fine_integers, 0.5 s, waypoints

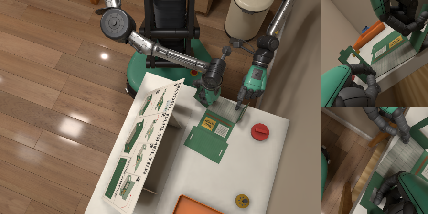R 413 115 43, -28 -57 -77, 36 68 -64, 6, tips 18 31 107, 19 61 108, 7 43 69, -10 41 61, -21 40 56. L 424 293 -16, 38 -12 -92, -88 28 -39, 0, tips 33 -79 94, 29 -109 122, 5 -40 64, -10 -38 59, -22 -37 55. Base. Camera 820 31 1049, -31 -5 -95, -3 100 -5
41326,11530,4302,-6634,-27481,9938,641,1777,3082,10688,1866,6128,10795,651,4319,6910,-973,4096,6150,-2097,4021,5570,42389,29338,-1580,-16939,23092,-4756,0,3289,-7851,9445,2897,-10928,12153,527,-4020,6384,-971,-3800,5869,-2199,-3724,5495,0,0,0

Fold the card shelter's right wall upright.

41509,11873,4950,-6467,-26901,10958,994,1762,2798,10689,1848,6382,10806,649,4318,6900,-984,4114,6183,-2061,4021,5575,42270,29468,-1979,-17043,23144,-4552,0,3289,-7838,9455,2841,-10222,12427,529,-4021,6375,-973,-3804,5854,-2149,-3664,5468,-2,-10,0
